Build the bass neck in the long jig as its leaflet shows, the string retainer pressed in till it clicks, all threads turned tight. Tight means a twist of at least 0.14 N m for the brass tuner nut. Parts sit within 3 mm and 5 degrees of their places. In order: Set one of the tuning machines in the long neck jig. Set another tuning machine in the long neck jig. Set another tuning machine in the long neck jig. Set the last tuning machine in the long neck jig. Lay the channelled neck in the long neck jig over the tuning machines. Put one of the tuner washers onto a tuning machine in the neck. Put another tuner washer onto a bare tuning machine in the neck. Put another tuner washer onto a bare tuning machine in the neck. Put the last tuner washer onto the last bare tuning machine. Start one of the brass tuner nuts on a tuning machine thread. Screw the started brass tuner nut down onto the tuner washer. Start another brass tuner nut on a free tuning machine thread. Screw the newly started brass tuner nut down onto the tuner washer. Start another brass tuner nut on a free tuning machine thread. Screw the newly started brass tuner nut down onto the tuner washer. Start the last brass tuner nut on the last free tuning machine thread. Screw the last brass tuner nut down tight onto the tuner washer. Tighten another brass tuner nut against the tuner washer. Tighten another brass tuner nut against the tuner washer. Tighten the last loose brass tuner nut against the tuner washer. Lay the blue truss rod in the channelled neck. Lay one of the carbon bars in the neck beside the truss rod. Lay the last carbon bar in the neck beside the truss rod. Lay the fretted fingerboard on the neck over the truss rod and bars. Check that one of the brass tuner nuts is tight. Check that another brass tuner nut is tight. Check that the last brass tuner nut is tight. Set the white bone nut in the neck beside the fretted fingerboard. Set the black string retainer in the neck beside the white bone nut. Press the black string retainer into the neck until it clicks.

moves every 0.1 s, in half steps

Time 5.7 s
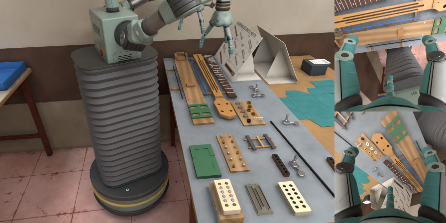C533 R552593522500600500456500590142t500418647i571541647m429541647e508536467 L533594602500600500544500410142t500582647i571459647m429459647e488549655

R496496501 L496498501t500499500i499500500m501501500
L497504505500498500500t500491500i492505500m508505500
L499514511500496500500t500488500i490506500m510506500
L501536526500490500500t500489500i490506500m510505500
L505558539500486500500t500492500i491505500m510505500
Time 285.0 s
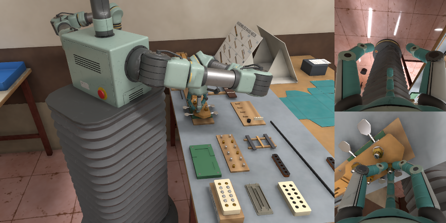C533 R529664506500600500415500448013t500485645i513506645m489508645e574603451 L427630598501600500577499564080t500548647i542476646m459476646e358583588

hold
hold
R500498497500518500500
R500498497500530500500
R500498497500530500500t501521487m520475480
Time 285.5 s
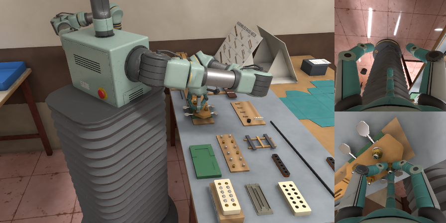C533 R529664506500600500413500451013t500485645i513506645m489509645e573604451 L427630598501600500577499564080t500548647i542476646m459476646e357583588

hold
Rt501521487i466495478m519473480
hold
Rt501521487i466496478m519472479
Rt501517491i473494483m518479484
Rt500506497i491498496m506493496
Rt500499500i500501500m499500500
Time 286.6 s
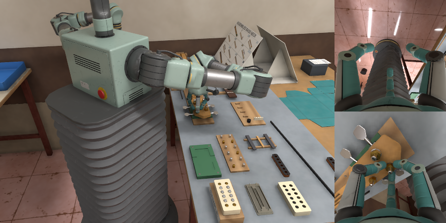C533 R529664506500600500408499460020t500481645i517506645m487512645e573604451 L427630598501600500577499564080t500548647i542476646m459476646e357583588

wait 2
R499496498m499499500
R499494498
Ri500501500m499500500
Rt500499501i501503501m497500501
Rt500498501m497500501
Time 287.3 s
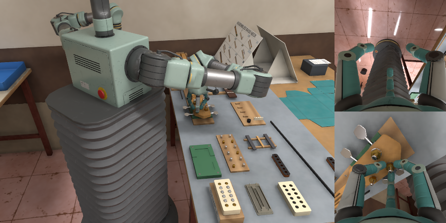C533 R529663506500600500408499461022t500480646i517507646m485511645e573604451 L427630598501600500577499564080t500548647i542476646m459476646e357583588

Ri502503501m497500501
hold
R500496497m498500500
R500486497t500499500
R502474499500492500500i500501500m499500500
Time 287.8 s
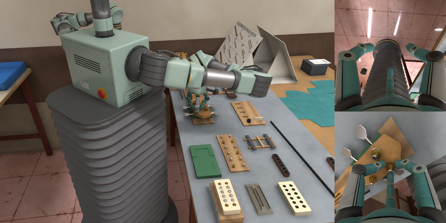C533 R529663506500600500408499460027t500479646i519510646m481511646e573604451 L427630598501600500577499564080t500548647i542476646m459476646e357583588

R504462499502470499500
R510458499502442499500
R514462498500412500500
R517472498500394500500
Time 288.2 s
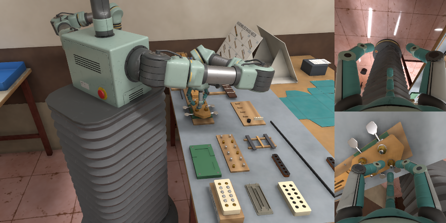C533 R530657506500600500423500437028t500478646i519511646m481511646e575597452 L427630598501600500577499564080t500548647i542476646m459476646e357583588

R518482500500382500500
R520488498500378500500
R520492498500378500500
R520496498500378500500
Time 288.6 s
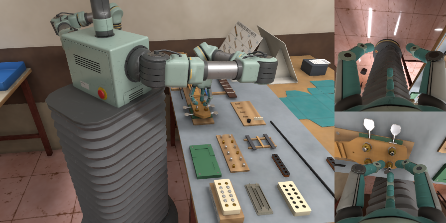C533 R534654506500600500482500402028t500478646i519511646m481511646e576590450 L427630598501600500577499564080t500548647i542476646m459476646e357583588

R518500500500378500500
R518502500500376500500
R518506500500378500500
R520510498500380500500
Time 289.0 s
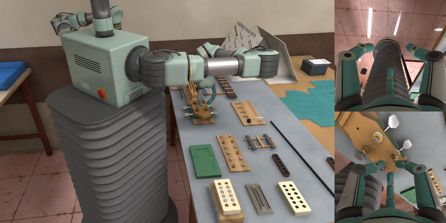C533 R537655507500600500544500410028t500478646i519511646m481511646e576584449 L427630598501600500577499564080t500548647i542476646m459476646e357583588

R517516498500388500500
R516520500500402500500
R511524498502426499500
R507524499502450499500
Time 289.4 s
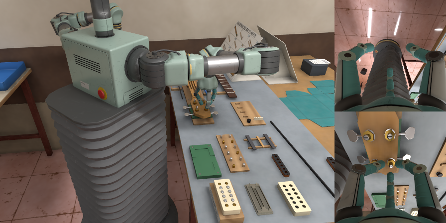C533 R540658507500600500589500454028t500478646i519511646m481511646e576582449 L427630598501600500577499564080t500548647i542476646m459476646e357583588

R503516497500474500500
hold
R500500497500498500500
hold
hold
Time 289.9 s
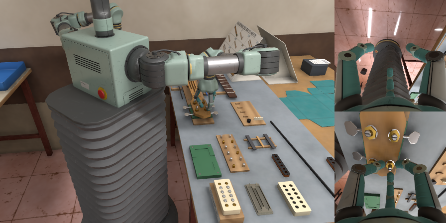C533 R540661507501600500595499469028t500478646i519511646m481511646e576583449 L427630598501600500577499564080t500548647i542476646m459476646e357583588

R499498498501500504500
R500500500502498509500
R500504500502498509500
R500510497
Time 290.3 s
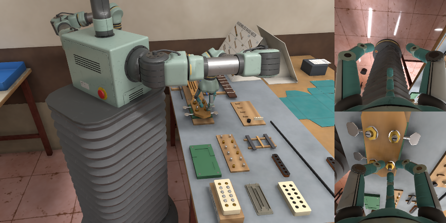C533 R540661507497600501595503470028t500478646i519511646m481511646e576583448 L427630598501600500577499564080t500548647i542476646m459476646e357583588

R497512497500498503500
R497512497
R499508498500498500500
hold
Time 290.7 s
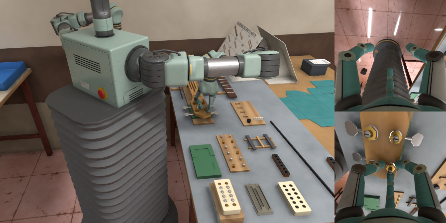C533 R540664507496600501596504471027t500478646i518511646m481511646e576585448 L427630598501600500577499564080t500548647i542476646m459476646e357583588

hold
hold
Rt500504500i497498500m503498500
hold
Rt500504500i497498500m504498500
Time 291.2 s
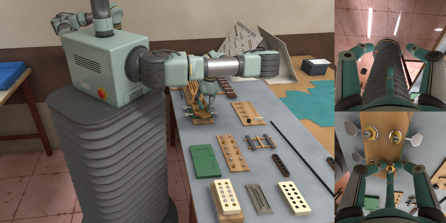C533 R540664507496600501596504471022t500482646i516509646m483510646e576585448 L427630598501600500577499564080t500548647i542476646m459476646e357583588

Rt500504500i497498500m504498500
Rt500500501i499500500m501500500
Rt500504498i494497497m506496497
Rt500510495i487492493m513492493
Rt500516491i480488487m520488487
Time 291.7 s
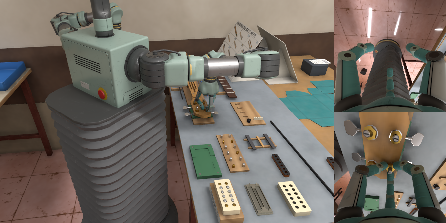C533 R540664507496600501596504471015t500485646i513508645m487508645e576585448 L427630598501600500577499564080t500548647i542476646m459476646e357583588

Ri481489488m519489488
Rt500514493i482490489
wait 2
R499496498500512503500
R500496497498532504500
R500496497497568505500
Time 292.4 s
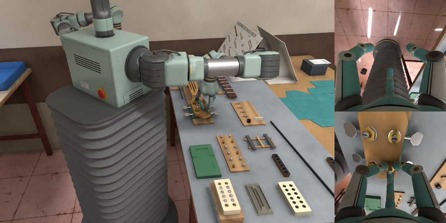C533 R540664507495600501594505465013t500486645i513507645m487508645e576586448 L427630598501600500577499564080t500548647i542476646m459476646e357583588

R500496497494602502500
R500496497493626501500t500509495i488494493m512493493
R499496498493634501500e499524496
R499496498493636501500
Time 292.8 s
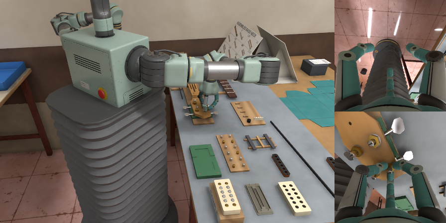C533 R540664507494600500553504415014t500485645i513507645m487508645e576590446 L427630598501600500577499564080t500548647i542476646m459476646e357583588

R499496498493636501500t500509496
R499496498491636502500t500511495i485493492m514491492
R500496497491636502500t500509496i487495493m511492493
R500496497491638502500
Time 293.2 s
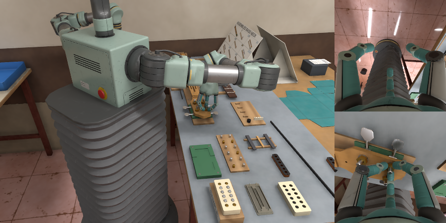C533 R540664507494600501486500401014t500485645i513507645m488508645e576595444 L427630598501600500577499564080t500548647i542476646m459476646e357583588

R500498497492630499500i486495493m512491493
R499498498494592500500i485494492m512490492
R499498498497548500500t500511494i483494491m514488490
Rt500513494i480493489m515486489
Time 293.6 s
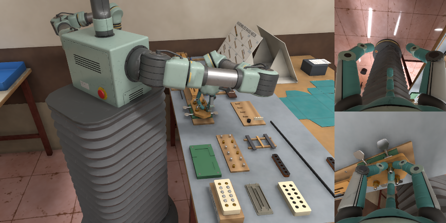C533 R540664507494600501426496433014t500485645i514506645m489509645e575599444 L427630598501600500577499564080t500548647i542476646m459476646e357583588

Rt500513493i478493488m515485488
hold
R500498497499502498500t500516491i475492484m518483485
R500498497499514493500t500520489i470489480m523481481
